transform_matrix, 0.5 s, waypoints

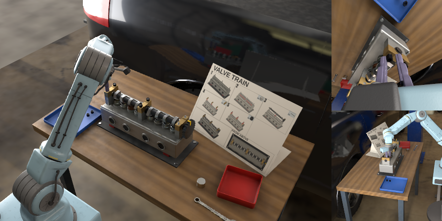R 574 197 195, 1 -1 -100, 66 75 0, 18. Base. Camera -224 -666 1030, 63 44 -64, 57 -82 0
matrix: -0.750 0.661 0.005 0.574 0.661 0.750 -0.005 0.197 -0.007 0.000 -1.000 0.195; gripper: 0.018
base: 0.000 0.000 0.000

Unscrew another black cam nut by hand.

matrix: -0.670 0.743 0.004 0.571 0.743 0.670 -0.008 0.197 -0.008 -0.002 -1.000 0.194; gripper: 0.021
